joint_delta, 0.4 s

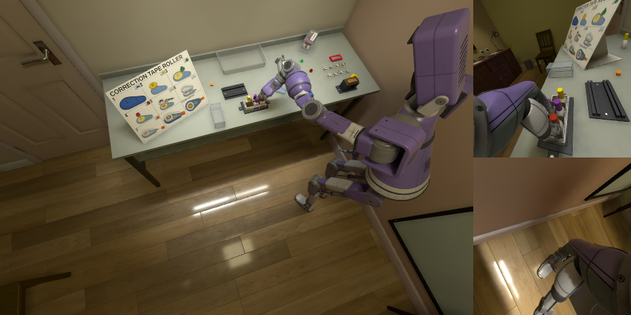R joints 11 20 -41 39 -131 24 -8, 76 -242 410, 48 19 -86, -87 -1 -49, 96, tips 15 -12 123, 21 106 124, 4 106 125, -13 107 122. L joints 87 3 -54 41 8 -100 130, 665 172 880, 30 4 -95, 14 -99 0, 10, tips 15 -29 125, 16 -65 125, 7 -44 70, -10 -40 61. Torso joints 446. Base. Camera 173 851 1917, 25 -28 -93, -64 -76 5

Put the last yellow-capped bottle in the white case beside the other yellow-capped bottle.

Rt500500500m500500500r500500500 L519517513559502440480501t500500500i499500500m499500503r500500504 B500500500
